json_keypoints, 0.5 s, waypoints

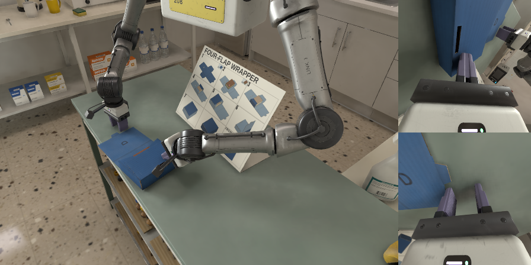R 270 -249 16, -1 0 -100, -5 -100 0, 40. L 307 55 62, -9 -71 -70, -9 -69 71, 0. Base. Camera 774 564 719, -60 -48 -64, -62 78 -1
{"right": {"points": [271.4, -249.0, 135.6, 272.1, -219.1, 15.6, 268.9, -279.1, 15.7]}, "left": {"points": [318.4, 140.1, 145.8, 306.4, 48.3, 68.8, 308.2, 62.2, 54.6]}, "base": [0.0, 0.0, 0.000]}

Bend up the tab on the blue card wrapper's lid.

{"right": {"points": [272.9, -239.0, 131.1, 273.7, -209.1, 11.1, 270.5, -269.1, 11.2]}, "left": {"points": [317.7, 140.2, 142.2, 305.6, 49.0, 64.6, 307.5, 63.0, 50.4]}, "base": [-0.2, 0.1, 0.000]}
